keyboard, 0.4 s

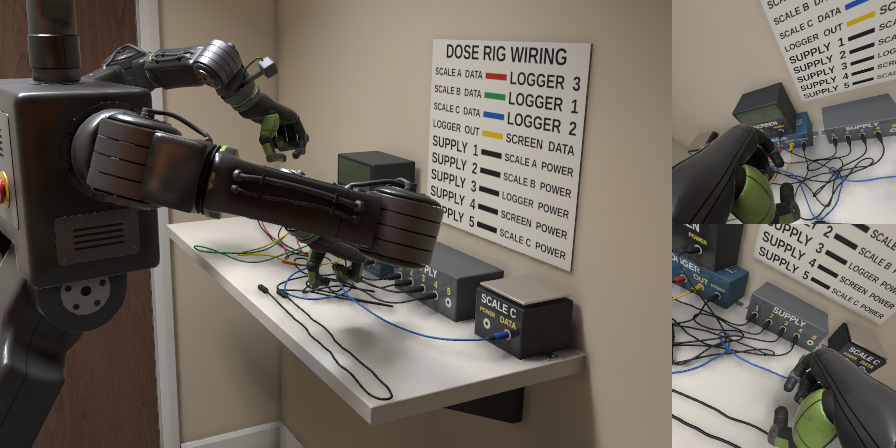R 2 427 1212, -5 98 22, 91 -5 41, 10, tips 18 29 106, 17 65 108, 6 43 74, -10 40 66, -21 39 60. L -84 239 1363, 22 97 -9, -63 7 -77, 10, tips 17 -29 106, 17 -65 108, 6 -43 74, -10 -40 66, -21 -39 59. Base. Camera 504, 0 25 97, 100 -1 0

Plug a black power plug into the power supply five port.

R> a1 w1 L> a1 w1 B -3 99 3.7
